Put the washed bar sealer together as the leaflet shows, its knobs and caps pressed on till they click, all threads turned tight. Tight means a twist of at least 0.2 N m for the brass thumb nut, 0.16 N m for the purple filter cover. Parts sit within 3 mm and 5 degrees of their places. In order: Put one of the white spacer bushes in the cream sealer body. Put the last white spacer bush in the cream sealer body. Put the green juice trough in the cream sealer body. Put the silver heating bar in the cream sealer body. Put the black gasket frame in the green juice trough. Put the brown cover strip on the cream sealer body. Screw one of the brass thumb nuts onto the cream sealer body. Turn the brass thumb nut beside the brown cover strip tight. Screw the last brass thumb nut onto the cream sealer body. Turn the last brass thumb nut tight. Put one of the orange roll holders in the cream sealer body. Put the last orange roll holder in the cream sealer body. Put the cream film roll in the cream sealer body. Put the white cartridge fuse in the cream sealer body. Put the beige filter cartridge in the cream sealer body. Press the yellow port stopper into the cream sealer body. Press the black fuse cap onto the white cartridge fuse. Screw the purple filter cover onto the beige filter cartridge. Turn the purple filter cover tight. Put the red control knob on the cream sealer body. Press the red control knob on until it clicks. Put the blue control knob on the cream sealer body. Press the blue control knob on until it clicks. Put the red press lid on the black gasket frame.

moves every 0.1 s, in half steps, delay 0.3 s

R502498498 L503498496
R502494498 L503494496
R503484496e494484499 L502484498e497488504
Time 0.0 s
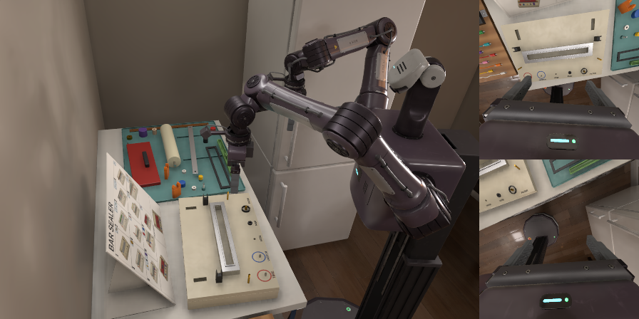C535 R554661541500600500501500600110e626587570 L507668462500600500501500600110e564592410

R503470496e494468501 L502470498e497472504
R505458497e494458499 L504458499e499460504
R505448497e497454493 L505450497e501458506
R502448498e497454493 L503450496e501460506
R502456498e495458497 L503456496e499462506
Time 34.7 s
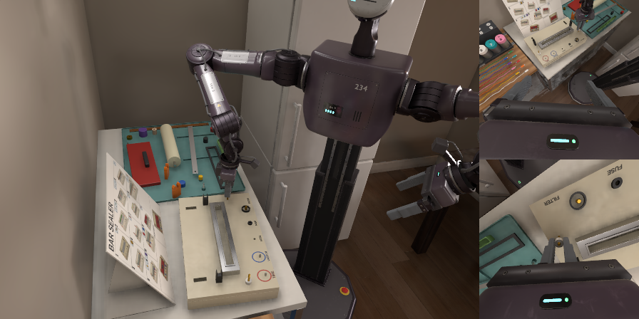C535 R503720506500600500487500401016e474618566 L599640413441574533548500588110e696592447

R502512502
hold
hold
R502500502500500500524
hold
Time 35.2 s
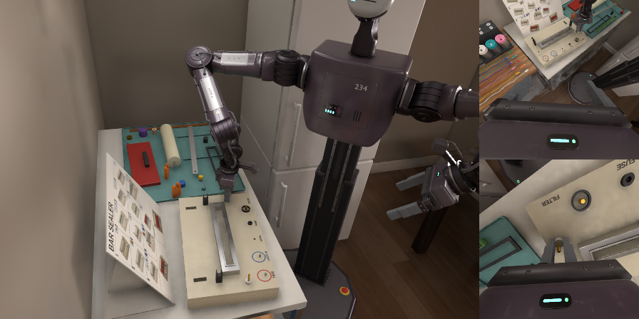C535 R503725506499600501487500401016e474619564 L599640413441574533548500588110e696592447

hold
hold
hold
hold
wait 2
R500484502
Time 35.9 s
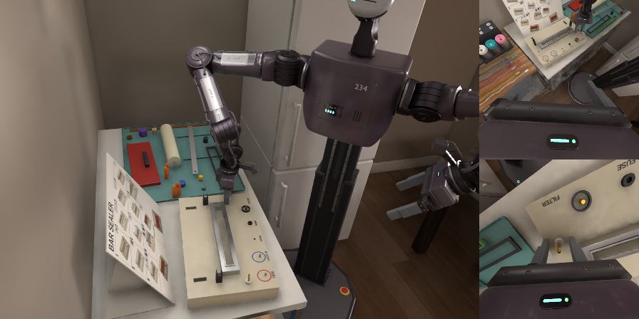C535 R503725507500600501487501401040e474619563 L599640413441574533548500588110e696592447

R500458502
R502442502
R501442504
R493452513500498500500
R481464525500496498500
R464478546500494498500
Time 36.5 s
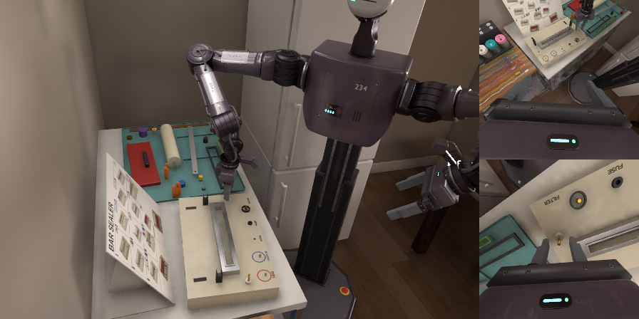C535 R503718507500600500487500401040e474618567 L599640413441574533548500588110e696592447

R446490567502490500500
R440500588502486500500
R441504600502486500500e562508606
R449508610502484500500e568494597
R465510615502482500500e573478584
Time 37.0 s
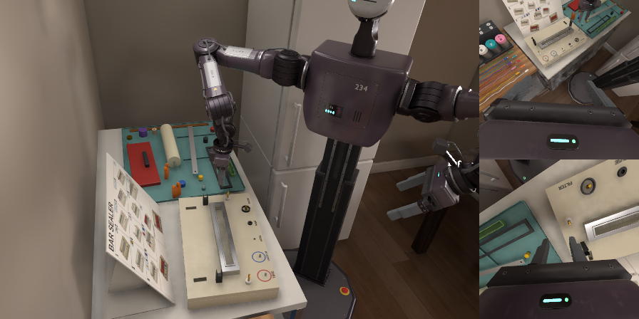C535 R497709514500600501491501400040e480616583 L599640413441574533548500588110e696592447

R480510620502482500500
R498512622502482500500
R517514620502482502500e598470562
R536514617502484502500e602470551
R549516610502484500500e593450535
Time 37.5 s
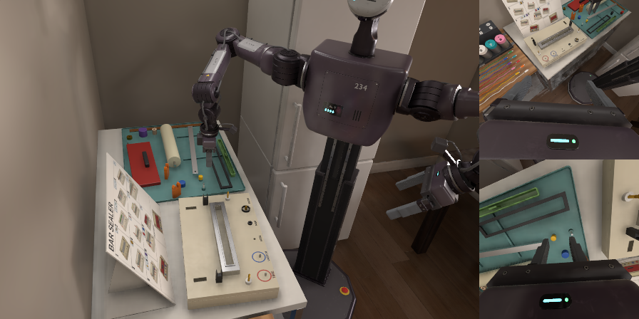C535 R483712547500600502508502400040e501613610 L599640414441574533548500588110e696591447

R558518599502484500500e564416509
R552520584502488500500e529410489
R540524563502492500500e500432482
R527528540500494500500e478460479
R513528519e463482480
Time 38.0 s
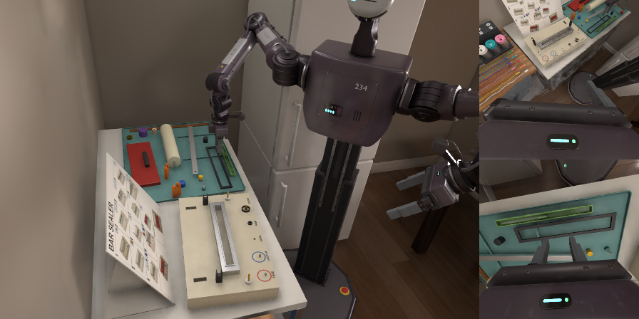C535 R493716578499600504523504403040e526599622 L600639414441574532548500588110e696592447

R505524507e464496485
R501518504e470500488
R502508502e482500490
R502502500
hold
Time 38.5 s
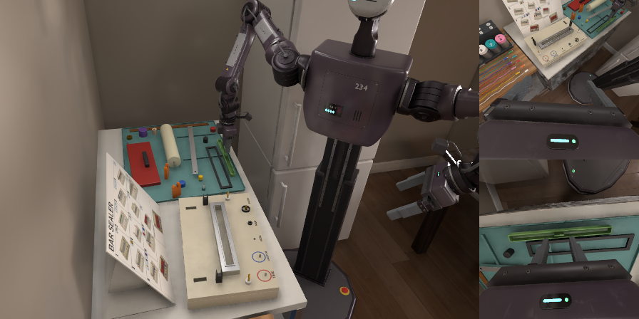C535 R499723587499600505528505404040e520589617 L599640413441574533548500588110e696591447

hold
hold
hold
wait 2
R500514502502500502500e474506489
R499530504504498503500e453512480
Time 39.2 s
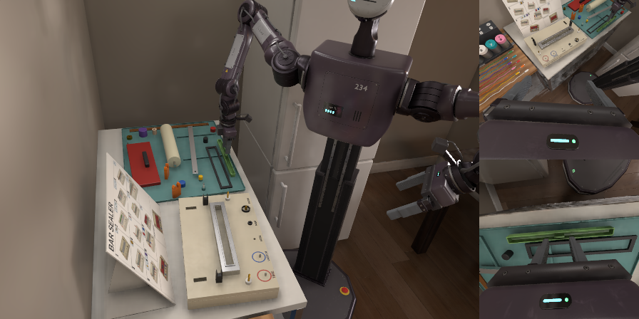C535 R500725587499600505528505404040e518589615 L599640413441574532548500588110e696592447

R500534502e458518485
R502528502
R502516502
hold
hold
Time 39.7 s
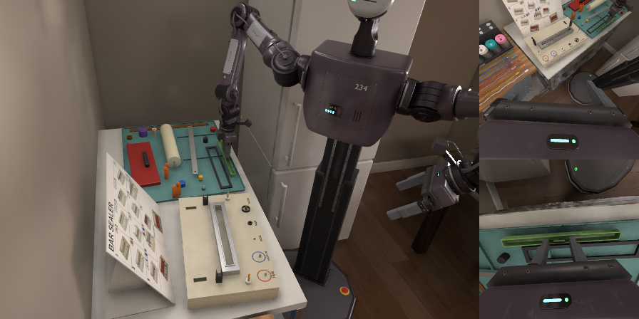C535 R499731587498600506529506404040e511591613 L599640413441574533548500588110e696591447

hold
hold
hold
R500500502500500500478
hold
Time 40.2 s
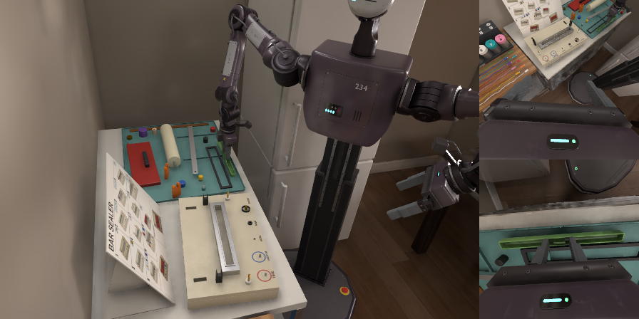C535 R499732587498600506528507404040e509593612 L599640414441574532548500588110e696591447

hold
hold
hold
hold
hold
hold
